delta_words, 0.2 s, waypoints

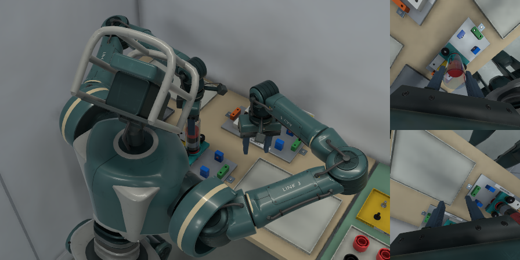R 186 1028 908, 0 100 -1, -99 0 -11, 49. L 3 1032 1007, 1 100 0, -11 0 -99, 47. Base. Camera 1192, 1 72 69, 100 -1 0

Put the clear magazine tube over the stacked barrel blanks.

R right 0 L down 5 tipaway 0 close 10 B500500500
